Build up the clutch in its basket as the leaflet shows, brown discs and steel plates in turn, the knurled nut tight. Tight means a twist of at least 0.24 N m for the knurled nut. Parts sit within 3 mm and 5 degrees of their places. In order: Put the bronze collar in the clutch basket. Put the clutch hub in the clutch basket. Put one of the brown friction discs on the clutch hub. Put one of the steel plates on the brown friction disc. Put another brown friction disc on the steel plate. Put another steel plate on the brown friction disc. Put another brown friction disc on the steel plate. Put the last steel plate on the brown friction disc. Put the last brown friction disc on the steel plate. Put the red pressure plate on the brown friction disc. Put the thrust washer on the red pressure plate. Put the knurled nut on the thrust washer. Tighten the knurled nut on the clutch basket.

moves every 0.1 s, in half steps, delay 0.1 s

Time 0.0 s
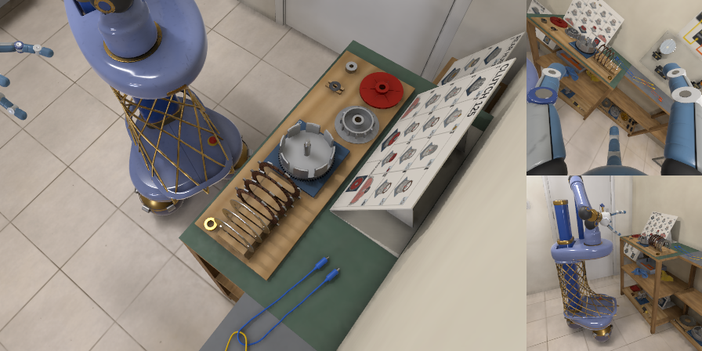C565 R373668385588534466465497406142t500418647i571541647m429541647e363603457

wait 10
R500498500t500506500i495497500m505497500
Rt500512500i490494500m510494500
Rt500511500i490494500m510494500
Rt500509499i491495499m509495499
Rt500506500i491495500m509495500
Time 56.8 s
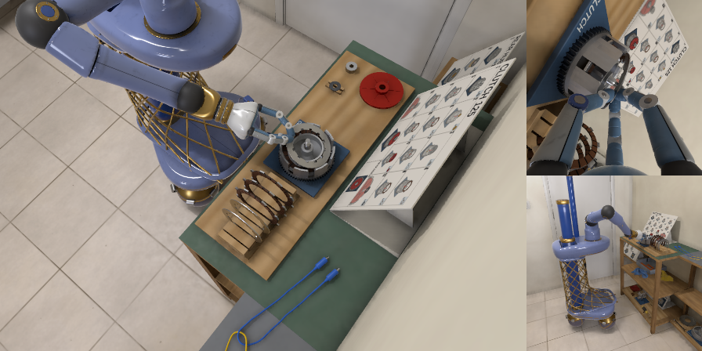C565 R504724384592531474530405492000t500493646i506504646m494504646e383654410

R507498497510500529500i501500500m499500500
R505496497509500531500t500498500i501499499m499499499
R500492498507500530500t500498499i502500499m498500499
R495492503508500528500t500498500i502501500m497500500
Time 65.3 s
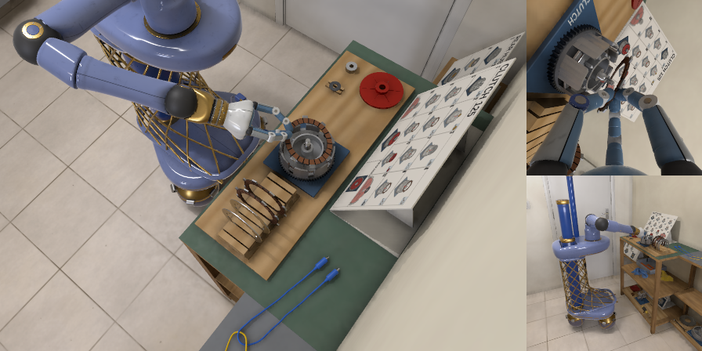C565 R503718384593534487533406492000t500492647i506505647m493505647e370673415

hold
R498510502497498495500
R498522502494498490500
R500526500
R502526502
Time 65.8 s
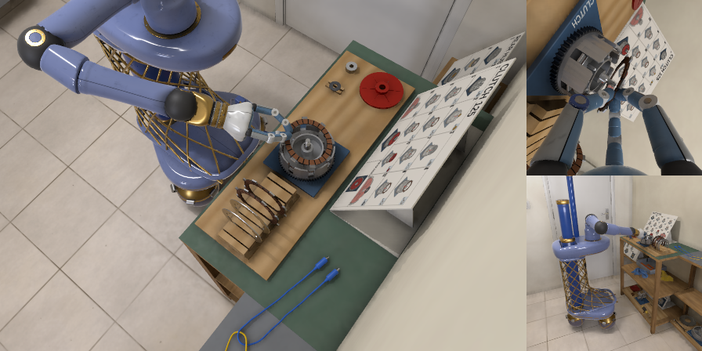C565 R502720384594530487530405494000t500492647i506505647m493505647e368681416

R500516500
hold
hold
hold
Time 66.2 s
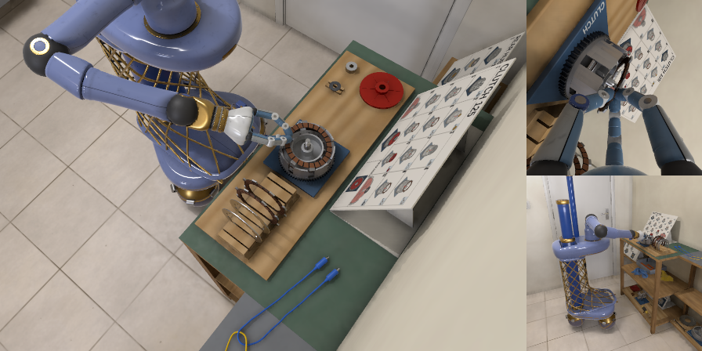C565 R503724384595529487529404495000t500492647i506505647m493505647e368685417

R502500500503500513500t500512494i499499499m502499499
R504500499506500526500t500499500i499500500m501500500
R507496497507500530500i501500500m499500500
R505494497507500530500t500497500i501499499m498499499
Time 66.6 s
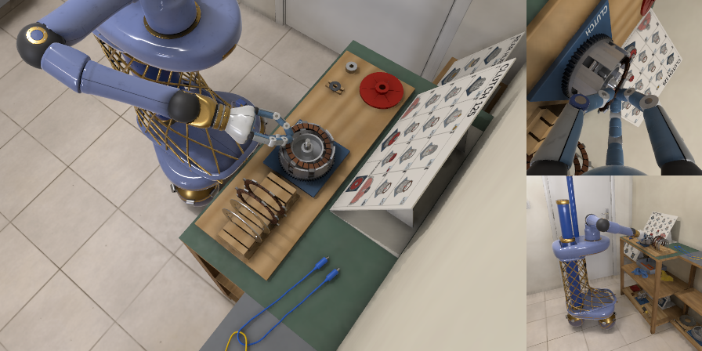C565 R503724384591539488538408492003t500492647i507507647m493507647e373671413

R500492498507500530500t500498499i502500499m498500499
R494492501508500528500i503501500m497500500
R485494505507500524500t500493499i508503500m492503500
R476494505504500517500t500492499i506502500
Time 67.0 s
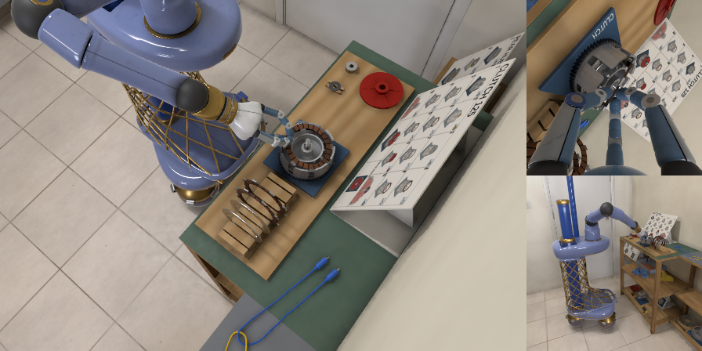C565 R503724384580559491558419487007t500488647i509507647m491507646e384648412

R467486503498498508500t500494500m495502500
R452476495489494504500t500499500
R437468481472488504500i501500500
R428466463459482507500e434512547
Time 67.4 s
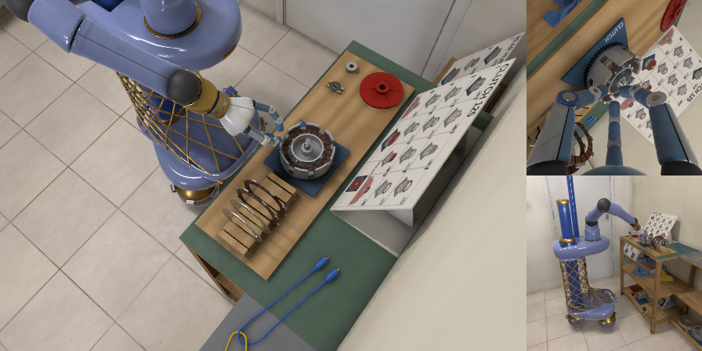C565 R493720384575565490565424493020t500481647i515509647m485509646e377643420

R430470449450478511500t500501500e442520540
R434478438445476516500e456520531
R440490429442474522500
R449500425441474524500
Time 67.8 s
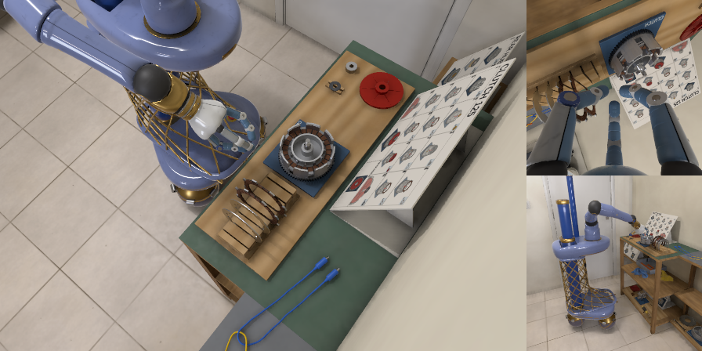C565 R479714373572566478569434528019t500482647i515509647m485509646e368646427

R453502420441474526500
R453502420442474530500
R456504422446474531500
R463506428450476530500e504510491
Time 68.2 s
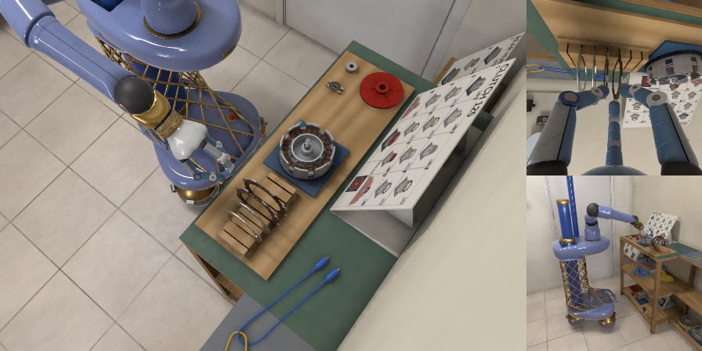C565 R467714354564566461568475569019t500483647i515509647m485509646e365651427

R482514443465486521500e512506484
R504520464481494510500e521498478
R508512481493498505500e516496485
R503504495
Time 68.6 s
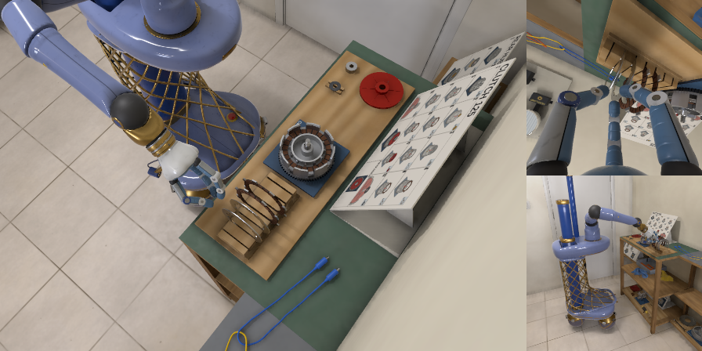C565 R463717343561564453562499579019t500483647i515509647m485509646e367653424

hold
hold
hold
hold
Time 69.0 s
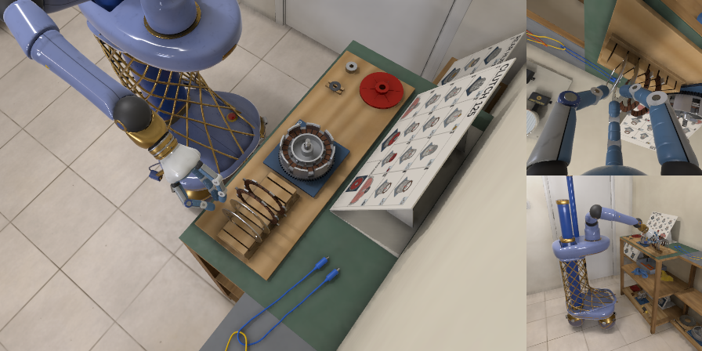C565 R464718342560564452562500578019t500483647i515509647m485509646e368652423

hold
R514510493
R526520485500498500500
R527524481
R520520486
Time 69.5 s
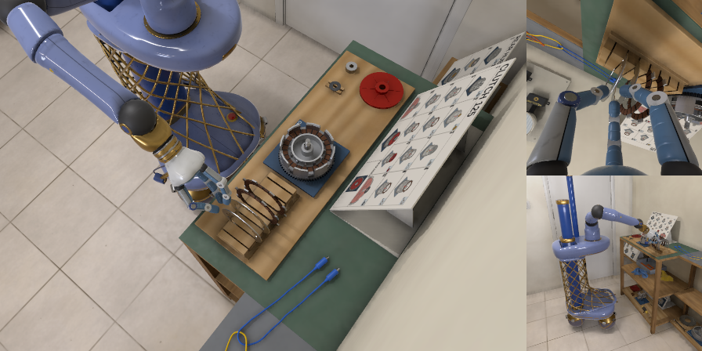C565 R467720341560564453561500579019t500483647i515509647m485509646e370653420

R510510492
hold
hold
hold
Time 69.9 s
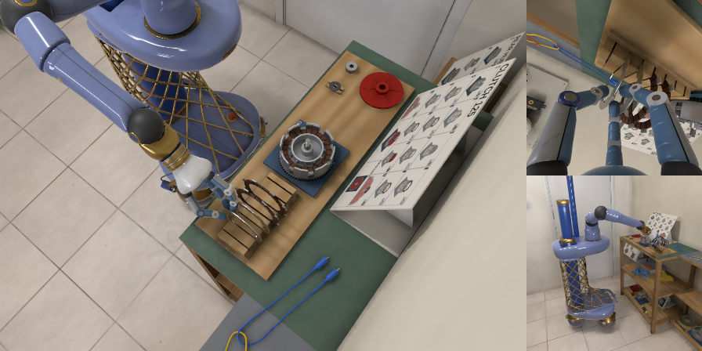C565 R469723338561564453561500579019t500483647i515509647m485509646e373655417

Rt500518495i489494498m511493498
hold
hold
Rt500516492i491494496m510493496
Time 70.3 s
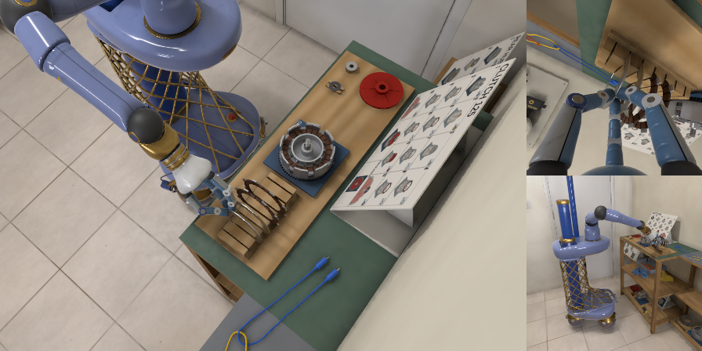C565 R469723338560564453561500579003t500493645i508506646m492507646e373654417

Rt500521488i489490494m512489493
Ri487486491m513486490
Ri487484489m514482488
Ri487481487m513480487
Ri488480487m512479487
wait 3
R500474500
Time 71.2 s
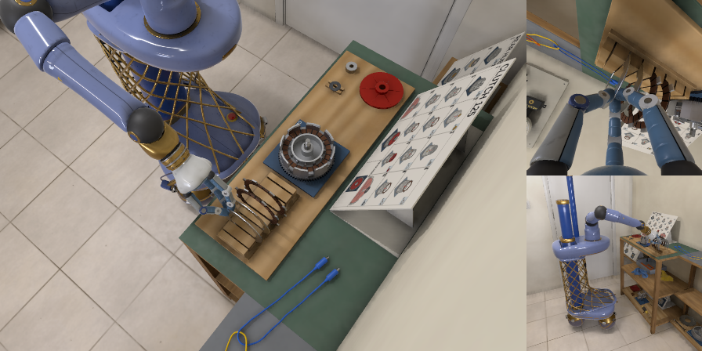C565 R469722338561564453561500579000t500493646i506505646m494505646e373654417

R500446498
R493428494506508493500e486492515
R487422487512516482500e480500518
R480428479521526470500
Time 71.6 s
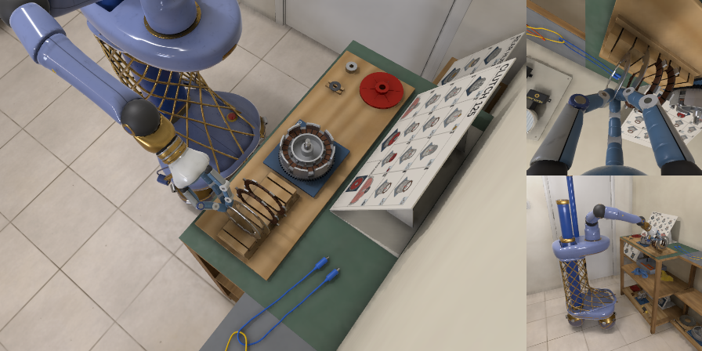C565 R469710338561564452564495576000t500493646i506505646m494505646e371652421

R479438477527534461500
R483458486531538456500
R490474498533538454500
R496482501533536454500
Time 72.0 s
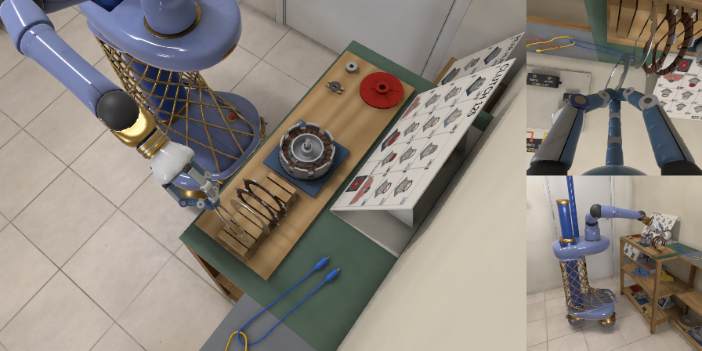C565 R465699334565557450575464556000t500493646i507505646m494505646e368651423

R498484502533534452500
R499486506536530451500
R505488513535526453500
R526496539532516460500
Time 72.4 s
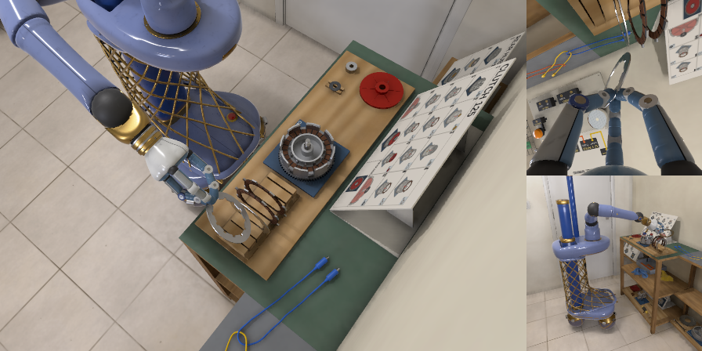C565 R464695334570546446565427522000t500493646i507504646m494505646e366649427

R550504567528504467500
R562508580524496475500
R565510583520492482500
R565512583516490483500
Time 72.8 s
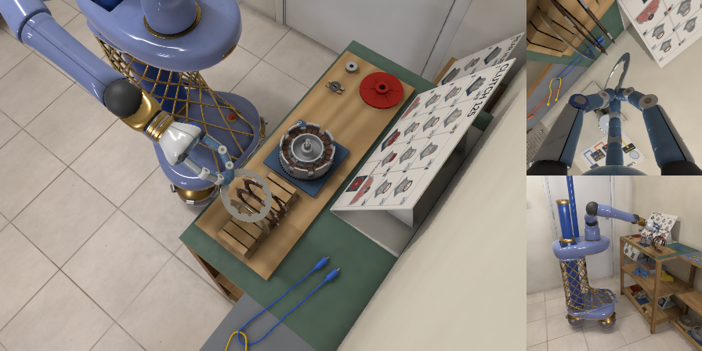C565 R474695347578539451545411499000t500493646i507504646m494505646e365647428

R565514583516490483500
R562518580516488485500
R561524575513486489500
R558532571508486494500
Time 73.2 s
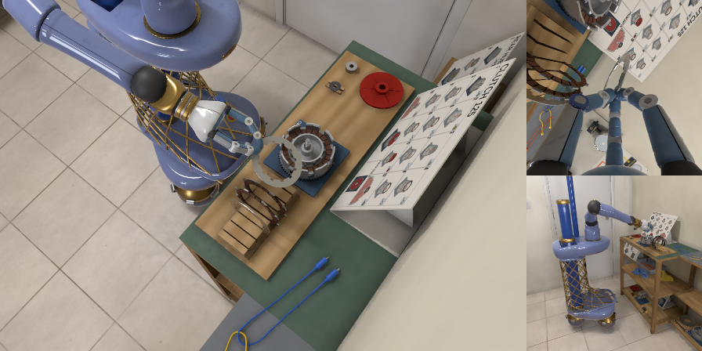C565 R490699368586535463533406489000t500493646i507504646m494505646e369646425

R555538566503486497500
R547544556500486498500
R539550544500488500500
R525550526
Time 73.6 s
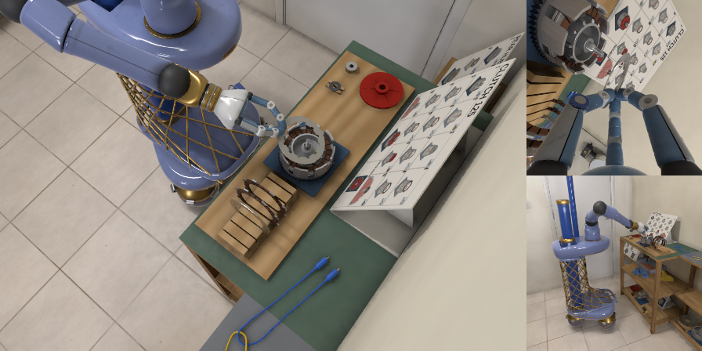C565 R501709381590533472532406490000t500493646i507505646m494505646e377649417

R511544513500498500500
R503524505500498500500
hold
R500500500
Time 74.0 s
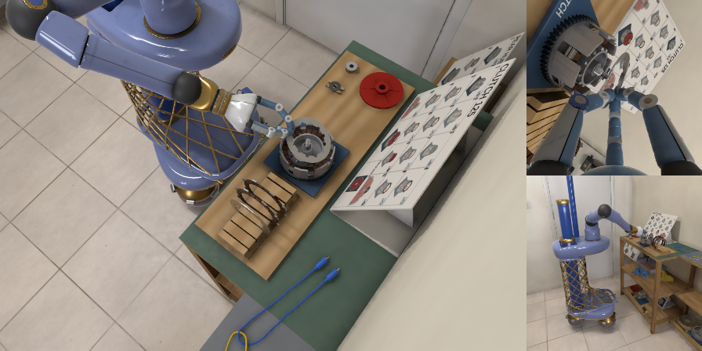C565 R504716384591533474532406491000t500493646i507505646m494505646e379653414

hold
hold
hold
hold
R500510500501500496500
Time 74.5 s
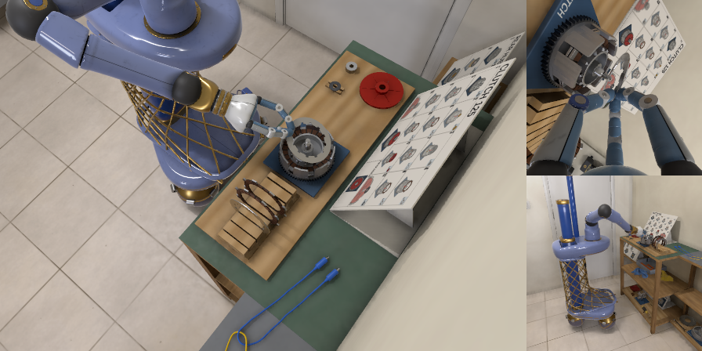C565 R504716384591533475532406491000t500493646i507505646m494505646e379652414

R500522500500500492500
R500524500
R500524500
R502522500
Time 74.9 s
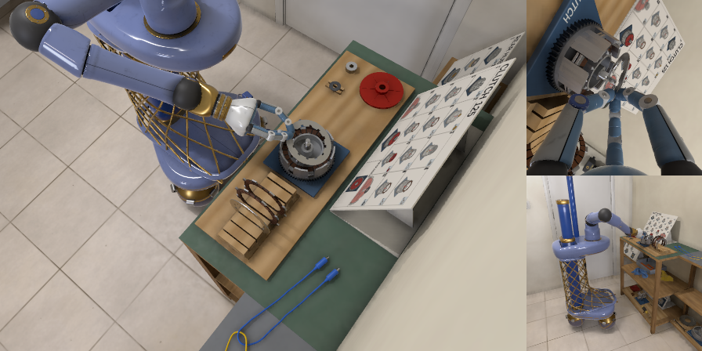C565 R504720384592530475529405491000t500493646i507505646m494505646e377659412

R500520500
hold
R500502502
hold
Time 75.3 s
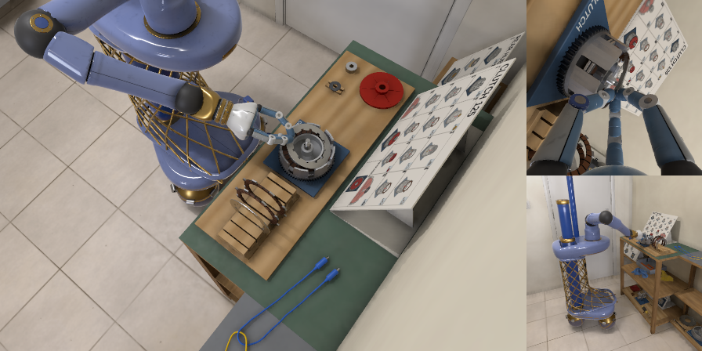C565 R504724384592530474529405491000t500493646i507505646m494505646e377663411

hold
R502500498505500513500t500516491i498498498m502498498
R505498497509500525500t500506497i499499499m501499499
R507498497508500528500t500499500i500499500m500499500
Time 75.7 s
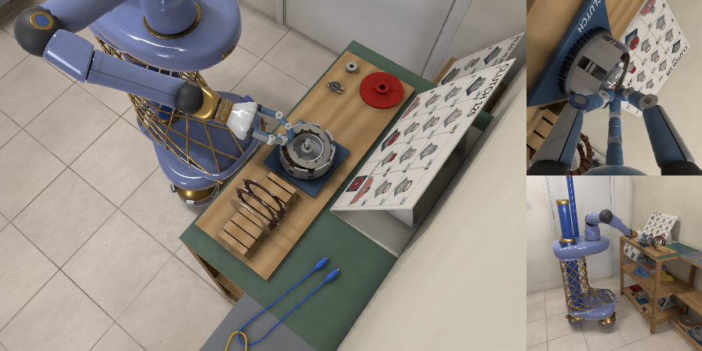C565 R504724384591534475533406490000t500493646i507505646m494505647e380658411

R505496497507500530500t500497501i501498500m499498500
R502494498507500530500t500497500i502499500m498498500
R496492501508502528500t500498499i502500499m498500499
R487492503507502524500t500495499i505502499m495502499
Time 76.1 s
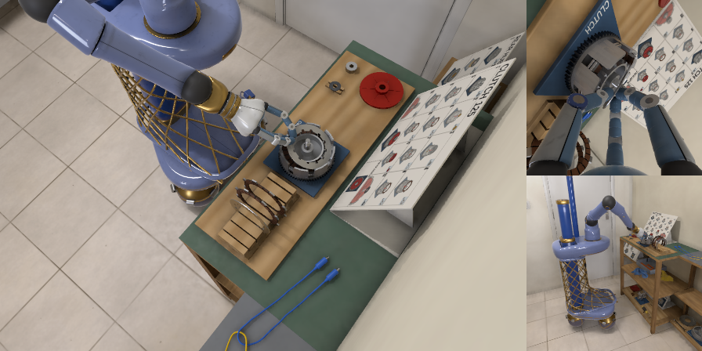C565 R504724384579557478555418484005t500489647i508506647m492506647e396633414

R478494505507502516500t500492499i507503500m491503500
R468488505506504508500t500492499m493502500
R459480501510512500500t500496500
R455478492520526492500t500500501i501500500m499500500
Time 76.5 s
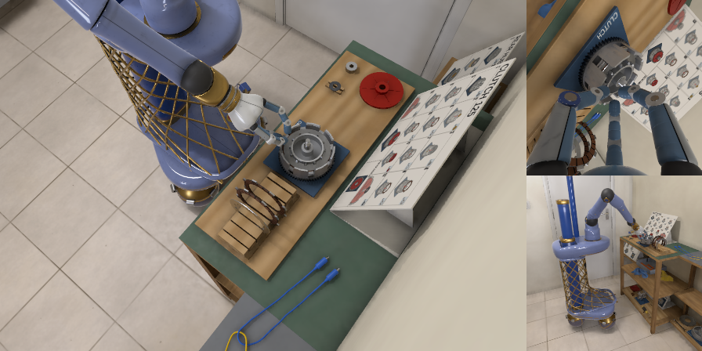C565 R499723385573566479562424479018t500482646i514509646m486508646e397627419

R456480484529538488500
R459482481534542487500
R458482478534542485500
R458480478532542485500
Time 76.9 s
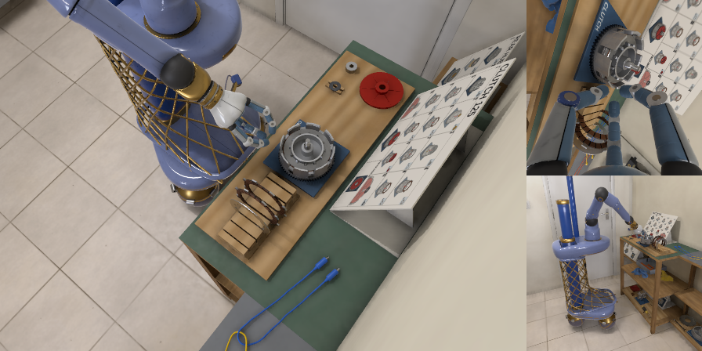C565 R488718381571565473544429445019t500482647i515509646m485509646e386626427

R460482477533542483500
R468486476533542483500
R475490474531542482500
R482494471531542482500
